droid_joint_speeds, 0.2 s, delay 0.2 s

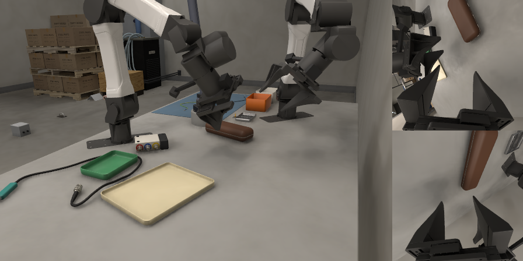R joints 39 -7 125 37 62 5, 230 -54 85, -1 60 -80, -65 61 46, 65. L joints 24 12 96 67 49 3, 289 73 139, -21 -63 -75, 31 68 -66, 75. Camera 937 -391 319, -88 34 -32, 36 93 -2

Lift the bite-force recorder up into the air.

[0.42, 0.10, -0.21, 0.79, 0.62, -0.28, 0.00, 0.00, 0.03, 0.00, 0.05, -0.09, 1.38, 0.00]
